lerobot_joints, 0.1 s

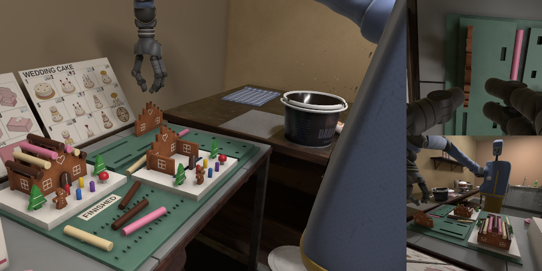R joints 117 21 -133 67 -71 37 -58, 956 -262 202, -6 1 -100, -98 -18 5, 21, tips 0 -23 176, 15 21 178, -15 21 178. Torso joints 621. Camera 13 620 503, 57 -74 -36, -78 -62 4
{"j1.pos": 116.6, "j2.pos": 20.6, "j3.pos": -133.2, "j4.pos": 67.3, "j5.pos": -71.1, "j6.pos": 37.5, "j7.pos": -57.9, "grip.pos": 14, "thumb_x.pos": 0.0, "thumb_y.pos": -22.5, "thumb_z.pos": 176.3, "index_x.pos": 15.2, "index_y.pos": 21.4, "index_z.pos": 177.9, "middle_x.pos": -15.2, "middle_y.pos": 21.5, "middle_z.pos": 177.9, "t1.pos": 620.6}

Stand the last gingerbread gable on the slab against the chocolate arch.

{"j1.pos": 114.6, "j2.pos": 21.1, "j3.pos": -133.0, "j4.pos": 67.0, "j5.pos": -69.3, "j6.pos": 35.4, "j7.pos": -57.5, "grip.pos": 14, "thumb_x.pos": 0.0, "thumb_y.pos": -22.6, "thumb_z.pos": 176.3, "index_x.pos": 15.2, "index_y.pos": 21.7, "index_z.pos": 177.9, "middle_x.pos": -15.2, "middle_y.pos": 21.8, "middle_z.pos": 177.8, "t1.pos": 620.7}
